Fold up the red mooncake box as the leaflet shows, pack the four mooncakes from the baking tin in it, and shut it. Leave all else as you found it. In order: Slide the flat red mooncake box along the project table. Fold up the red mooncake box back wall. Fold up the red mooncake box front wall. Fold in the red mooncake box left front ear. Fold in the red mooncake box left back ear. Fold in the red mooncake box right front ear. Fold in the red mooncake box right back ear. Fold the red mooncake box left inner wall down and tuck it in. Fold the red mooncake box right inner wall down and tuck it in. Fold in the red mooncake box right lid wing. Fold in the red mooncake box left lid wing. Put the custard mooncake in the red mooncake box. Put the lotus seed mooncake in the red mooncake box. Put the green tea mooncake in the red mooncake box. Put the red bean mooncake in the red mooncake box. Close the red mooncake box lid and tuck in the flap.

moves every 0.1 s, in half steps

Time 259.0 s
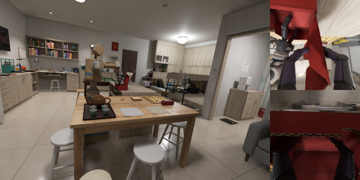C512 R449598723528595512463499593091t500446646i500553647e435504669 L459564758546553429584500555033t500524645i500475645e370510809

Rt500509501
R500516496t500507501i500490501
Rt500505500i500492501
Rt500504500i500494501
Rt500503500i500496501
Rt500503501
Ri500497501
Rt500502501i500498501
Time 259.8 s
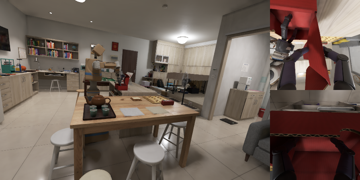C512 R449599724528595511463500593091t500446646i500553646e434504669 L459564758546553429584500555033t500524645i500475645e370510809

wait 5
Ri500499501
hold
hold
hold
L495498498
L489498501
L489498504
L489498506
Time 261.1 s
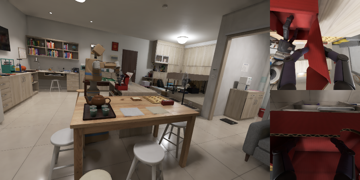C512 R449599724528595511463500593091t500446646i500553645e434504670 L458564759547553429583500555033t500524645i500475645e368510810

L487498509t500502500i500499500
L484498516t500506501i500495501
L478498521500496500500t500511501i500490501
L474498528500490500500t500508501i500493501
L473498531500482500500t500509500i500489500
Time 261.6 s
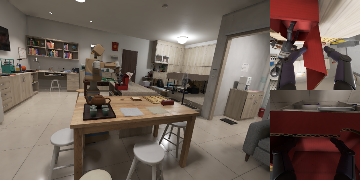C512 R449599724528595511463500593091t500446646i500553645e434504670 L453564764549553431581500558050t500534646i500467646e362510814

L474498532500478500500i500491500
L476498536500474500500i500495500
L478498539500476500500i500499500
L473498542500482500500i500502500
L469498542500490500500
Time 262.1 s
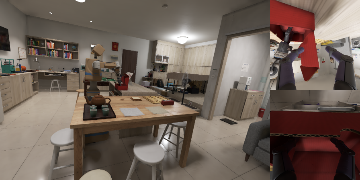C512 R449599724528595511463500593091t500446646i500553645e434504670 L446564776563553443567500574062t500539646i500461646e349511821

L478498526500496500500e472490507
L492498507e494494501
hold
hold
R500494496 L479500516500486509500i500499500
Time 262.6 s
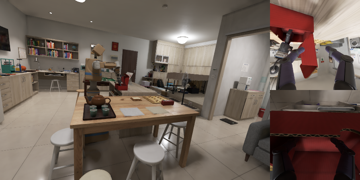C512 R449599724528595511463500593091t500446646i500553645e434504670 L445564779563553443567500574061t500539646i500462646e345510822

R499470494 L458502535502474520500t500501500
R494436494 L446500543502468524500
R489410488t500499500 L445500542502468524500i500499500
R488400482 L447502541501468522500t500501500
R493402470498498501500t500500499i500499500e498428471 L450504541501468522500t500501500i500499500
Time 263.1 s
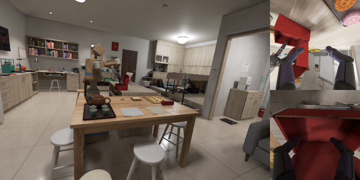C512 R448582722528595512463500593089t500447646i500552646e435493665 L432566790565565461543510590063t500540646i500461646e332507825

R506432444497496506500t500505500i500492500e512442452 L451504543500468525500
R519466419494494510500i500495500e531466428 L451504543500468525500t500501500i500499500
R527490405495492512500t500505500i500493500e539486417 L452502542502470524500
R529498404495492512500t500511500i500484500 L452504542502470524500t500501500i500498500
R527498405495488512500t500501500i500498500 L451504543500468525500t500501500
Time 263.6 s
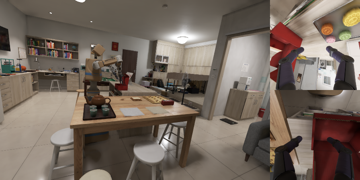C512 R453573700519598510457499590067t500457646i500540647e442484646 L418568804557580481510516598065t500541646i500460646e325505825

R526496410496484509500t500497500i500500501 L450504546500466525500t500501500
R522496428500476504500t500497500i500507500 L452502545502468524500t500501500e501482497
R518494449504468498500t500498500i500505500 L452504542503470526500t500501500i500499500
R514492463507464496500 L452504545503468526500t500501500
R511490471509464495500t500499500i500503500 L452504545502468524500t500501500i500499500
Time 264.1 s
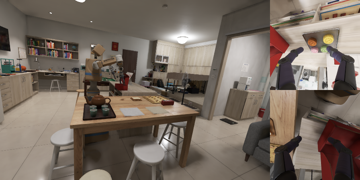C512 R458572685515598516435497576076t500453646i500546647e446484625 L405570817542591496478514596067t500542646i500458646e323502825

R510490476508462493500t500499500 L452504545502466524500t500501500
R509490479508462493500t500498500i500503500 L452504545500468525500t500501500i500499500
R509490484510464492500 L453504544500468525500t500501500e523478496
R509490484511464494500t500497500i500503500 L452504545502468524500t500501500i500498500e522472495
R509490484511464494500e493504454 L452504545503468526500t500501500e525472495
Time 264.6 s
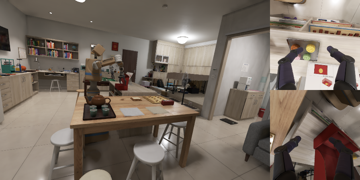C512 R460570681513595529414496550083t500450646i500549647e446486611 L393572830521598506448506585070t500543646i500457646e325498824

R506490483510464492500t500497500i500503500 L454504541502470524500e527476494
R506490485510464492500 L472500524502480515500e520482496
R507492484511464494500t500498500i500503500
R509490484511464494500 L496498497
R507490484510466492500t500499500
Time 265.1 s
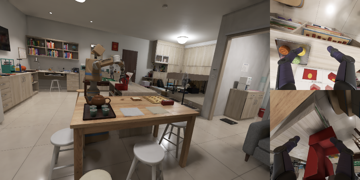C512 R463568678507591541402499520089t500447646i500552647e444488599 L387573835511599508438500579071t500544646i500456646e328494823

R504494491506478494500
hold
R499498498
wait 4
R497498499
hold
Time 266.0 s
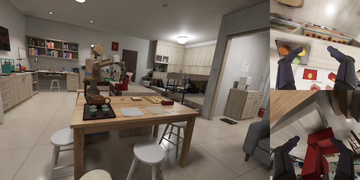C512 R463568678506590542401500513089t500447646i500553647e443489597 L388573835511599508439500579071t500544646i500456646e328494823

hold
hold
B499501495
B497506482
B494512464
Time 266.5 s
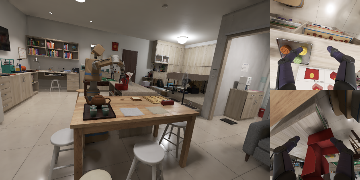C512 R461568675507590542401500516089t500447646i500553647e440489596 L391573834511599508441500581071t500544646i500456646e330495824

B492517449
R496496500 B491519439
B490520436
B491518443
B493515455
